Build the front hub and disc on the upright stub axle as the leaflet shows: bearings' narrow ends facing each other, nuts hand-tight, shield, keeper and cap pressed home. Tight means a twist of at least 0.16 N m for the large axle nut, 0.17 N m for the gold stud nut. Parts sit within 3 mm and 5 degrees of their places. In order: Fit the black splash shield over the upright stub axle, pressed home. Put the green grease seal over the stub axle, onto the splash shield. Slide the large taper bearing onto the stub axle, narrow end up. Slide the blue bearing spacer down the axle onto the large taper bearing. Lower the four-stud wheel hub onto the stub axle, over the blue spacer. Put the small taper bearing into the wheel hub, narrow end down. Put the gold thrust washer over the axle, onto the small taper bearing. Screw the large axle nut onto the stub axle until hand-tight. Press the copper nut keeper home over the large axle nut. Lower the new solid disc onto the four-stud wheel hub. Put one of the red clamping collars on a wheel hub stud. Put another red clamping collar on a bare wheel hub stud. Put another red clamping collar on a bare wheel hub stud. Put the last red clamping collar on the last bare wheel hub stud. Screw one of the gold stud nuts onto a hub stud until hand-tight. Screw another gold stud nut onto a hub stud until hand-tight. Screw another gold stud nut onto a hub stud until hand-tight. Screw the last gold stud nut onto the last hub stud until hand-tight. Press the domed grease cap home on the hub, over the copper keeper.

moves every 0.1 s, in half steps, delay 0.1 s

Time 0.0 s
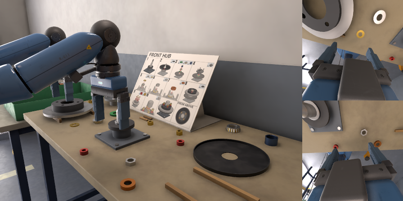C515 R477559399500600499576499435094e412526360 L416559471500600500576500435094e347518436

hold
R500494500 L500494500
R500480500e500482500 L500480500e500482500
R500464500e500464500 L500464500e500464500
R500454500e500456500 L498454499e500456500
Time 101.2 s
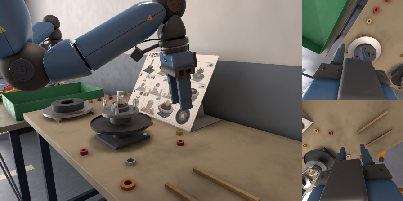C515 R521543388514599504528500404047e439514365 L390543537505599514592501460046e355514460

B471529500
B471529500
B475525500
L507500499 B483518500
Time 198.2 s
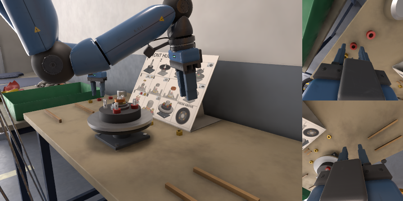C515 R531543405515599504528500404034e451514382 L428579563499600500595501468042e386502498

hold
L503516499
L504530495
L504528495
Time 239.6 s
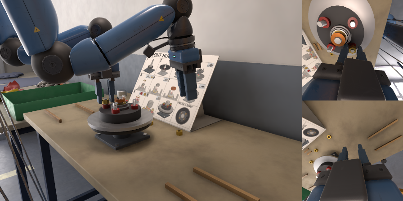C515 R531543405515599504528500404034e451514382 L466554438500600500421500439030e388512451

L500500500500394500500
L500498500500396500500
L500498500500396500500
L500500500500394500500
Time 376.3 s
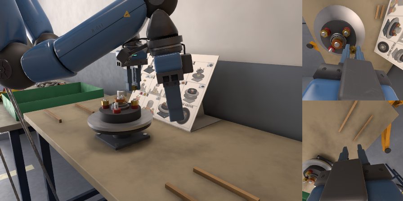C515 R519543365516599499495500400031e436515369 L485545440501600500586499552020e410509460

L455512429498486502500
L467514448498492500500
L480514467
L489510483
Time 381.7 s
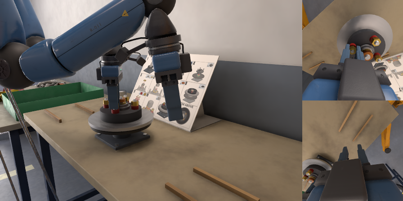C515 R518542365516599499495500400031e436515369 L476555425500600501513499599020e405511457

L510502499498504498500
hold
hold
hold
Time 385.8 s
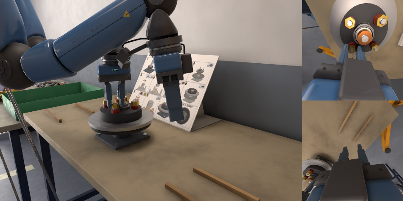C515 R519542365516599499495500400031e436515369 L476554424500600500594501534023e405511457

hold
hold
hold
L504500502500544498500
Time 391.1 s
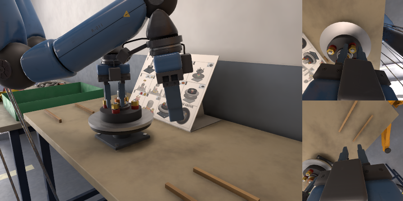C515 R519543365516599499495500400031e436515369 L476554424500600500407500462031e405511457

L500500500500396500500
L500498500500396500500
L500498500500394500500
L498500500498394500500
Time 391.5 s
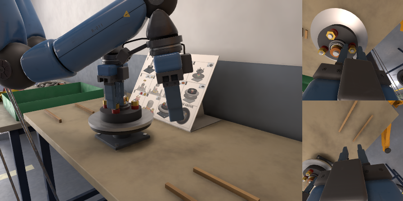C515 R519543365516599499495500400031e436515369 L476554424500600500472500404031e405511457

L498500500498394500500
L500500500500394500500
L500500500500396500500
L500500500500396500500
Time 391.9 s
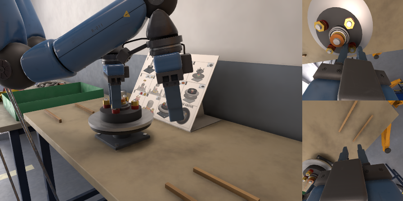C515 R519543365516599499495500400031e436515369 L476554424500600500542500409031e405511457

L500498500500396500500
L500498500500394500500
L500500500500394500500
L500500500500396500500
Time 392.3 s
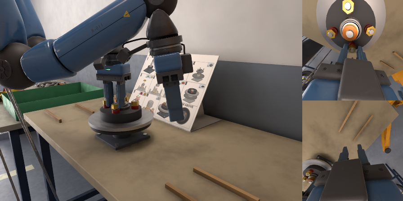C515 R519543365516599499495500400031e436515369 L476554424500600500597500477031e405511457

L500500500500402500500
L498498500500440500500
L498498500500480500500
L500500500
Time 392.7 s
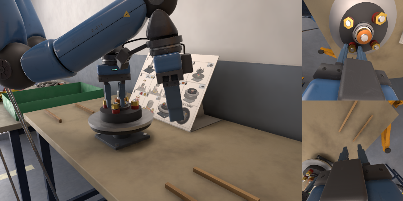C515 R519543365516599499495500400031e436515369 L476554424500600500594500533031e405511457

L500500500500500500469
hold
hold
hold
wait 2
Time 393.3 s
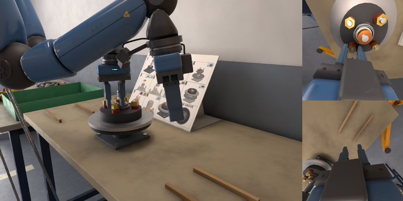C515 R519543365516599499495500400031e436515369 L476554424500600500594500533030e405511457

hold
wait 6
L502500502
hold
hold
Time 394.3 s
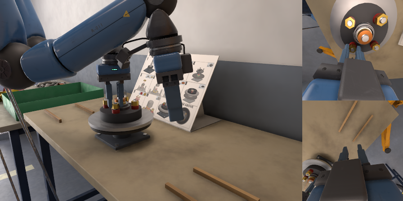C515 R519543365516599499495500400031e436515369 L476554424500600500594500533023e405511457

L502500502500544498500
L502500502500590498500
L502500502500606500500
L502500502500606500500
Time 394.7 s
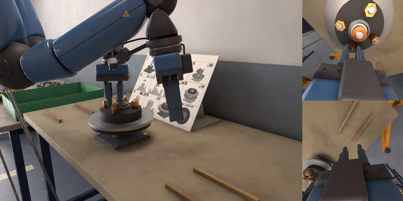C515 R519543364516599499495500400031e436515369 L476554424500600500598500481023e405511457

L502500502500606498500
L502500502500606498500
L504500500500606500500
L504500500500606500500
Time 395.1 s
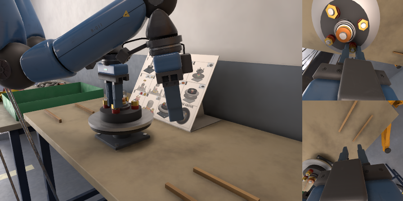C515 R519543365516599499495500400031e436515369 L476554424500600500562500422023e405511457

L504500500500606498500
L504500500500608498500
L504500500500608500500
L504500500500606500500
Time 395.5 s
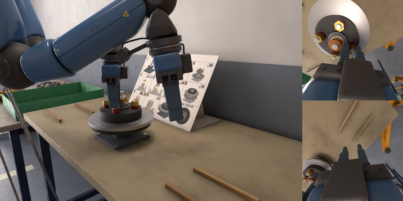C515 R519542365516599499495500400031e436515369 L476554425500600500477500403023e405511457

L504500500500606498500
L504500498500606498500
L504498498500606500500
L502498498498608500500
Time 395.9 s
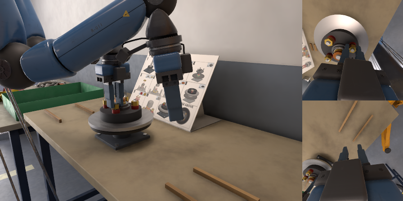C515 R519542365516599499495500400031e436515369 L476554425500600500420500440023e405511457

L502498498498608498500
L502498498500606500500
L502498498500606500500
L502498498500606498500
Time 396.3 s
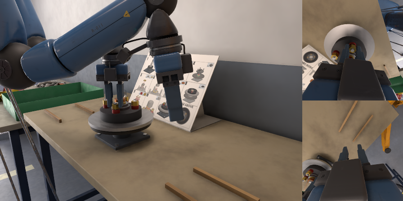C515 R519543365516599499495500400031e436515369 L476554425500600500401500517023e405511457

L502498498500606500500
L500498498500606500500
L500498498500606500500
L500498498500604500500
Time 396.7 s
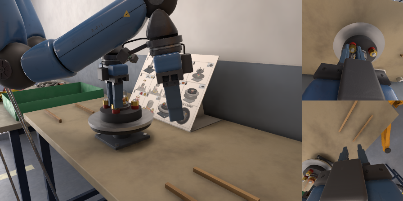C515 R519543365516599499495500400031e436515369 L476554425500600500453500588023e405511457

L500498498500606500500
L500498500500598500510
L500498500500560500508
L500498500500520500500
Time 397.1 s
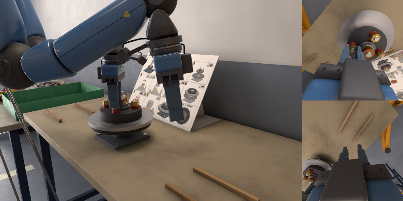C515 R519543365516599499495500400031e436515369 L476554424500600500515500599023e405511457

hold
hold
L498500500500500500500
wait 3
L500500500500454500500
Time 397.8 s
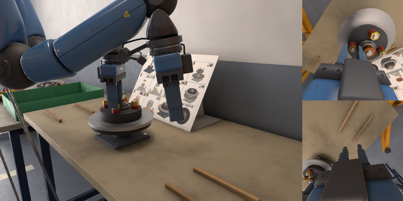C515 R519543365516599499495500400031e436515369 L476554424500600500519500598031e405511457

L500500500500410500500
L500498500500396500500
L500498500500396500500
L500500500500396500500
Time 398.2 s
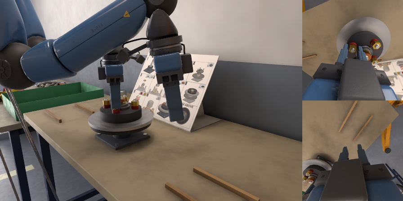C515 R519543365516599499495500400031e436515369 L476554424500600500456500590031e405511457

L500500500500394500500
L500500500500394500500
L500498500500394500500
L500498500500396500500
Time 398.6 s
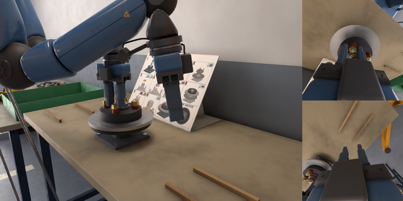C515 R519543365516599499495500400031e436515369 L477554424500600500405500531031e405511457

L500500500500396500500
L498500500500394500500
L498500500500394500500
L500500500500396500500
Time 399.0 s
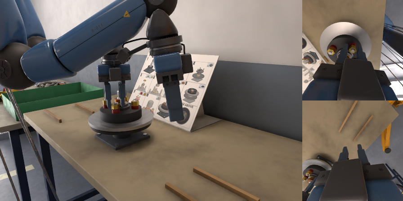C515 R519543365516599499495500400031e436515369 L476554424500600500408500462031e405511457

L500500500500396500500
L500498500498394500500
L500498500498394500500
L500500502500394500500
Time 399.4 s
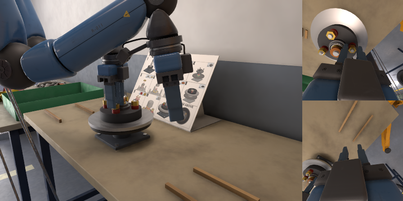C515 R519543365516599499495500400031e436515369 L477554424500600500473500404031e405511457

L500500500500394500500
L498500500500396500500
L498500500500396500500
L500500500500394500500
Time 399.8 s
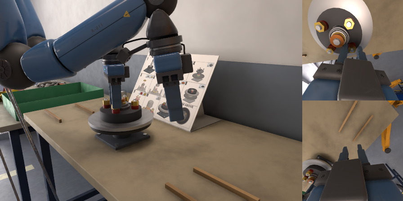C515 R519543365516599499495500400031e436515369 L476554424500600500542500409031e405511457

L500500500500394500500
L500498500498396500500
L500498500498396500500
L500500500500394500500
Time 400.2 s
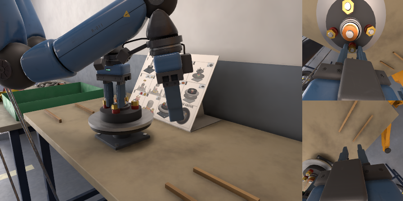C515 R519543365516599499495500400031e436515369 L476554424500600500594500467031e405511457

L500500500500402500500
L500500500500440500500
L500500500500480500500
hold
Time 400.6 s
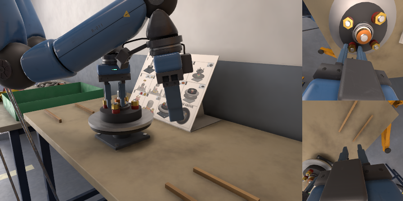C515 R519543365516599499495500400031e436515369 L477554424500600500594500533031e405511457

L498498500500500500469
hold
hold
L500500500
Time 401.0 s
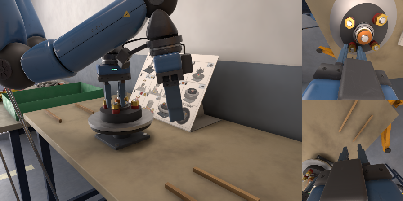C515 R519543365516599499495500400031e436515369 L476554424500600500594500533027e405511457

hold
hold
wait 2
L502500500500546500500
L502500500500590500500
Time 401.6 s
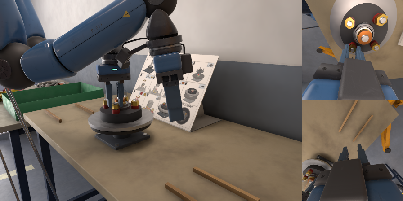C515 R519543365516599499495500400031e436515369 L476554424500600500596500529023e405511457

L502500500500604498500
L502500500500606498500
L502500500500606500500
L502500500500604500500
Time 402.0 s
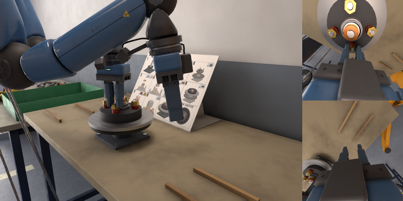C515 R519543365516599499495500400031e436515369 L476554424500600500588500452023e405511457

L502500500500606498500
L502500500500606498500
L502500500500604500500
L502500500500606500500
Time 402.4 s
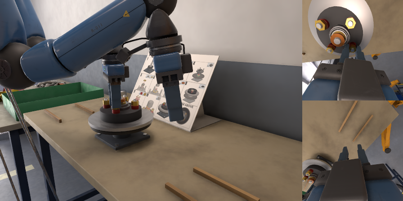C515 R519542365516599499495500400031e436515369 L476554424500600500526500404023e405511457

L502500500500606500500
L502500500500604500500
L502500500500604498500
L502498500500606498500
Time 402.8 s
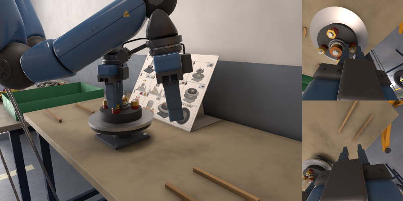C515 R519542365516599499495500400031e436515369 L476554425500600500449500414023e405511457

L502498500500606500500
L502498500500606500500
L502498500500606498500
L502498500500606498500
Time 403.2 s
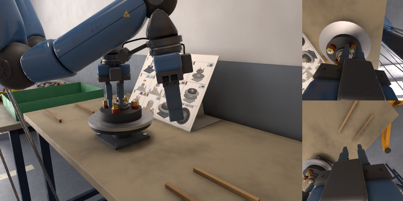C515 R519543365516599499495500400031e436515369 L476554425500600500402500478023e405511457

L502498498500604500500
L500498498500604498500
L500498500500606498500
L500498500500606500500
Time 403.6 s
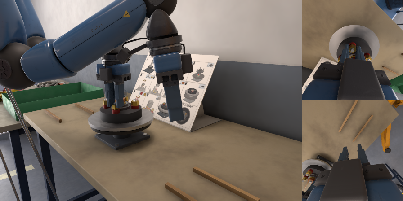C515 R519543365516599499495500400031e436515369 L476554425500600500416500554023e405511457

L500498500500606500500
L500498500500606500500
L500498500500604500500
L500498500500598500510
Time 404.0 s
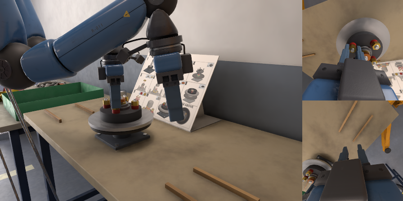C515 R519543365516599499495500400031e436515369 L476554425500600500482500598023e405511457

L500498500500560500508
L500498500500520500500
hold
L500498500500500500500
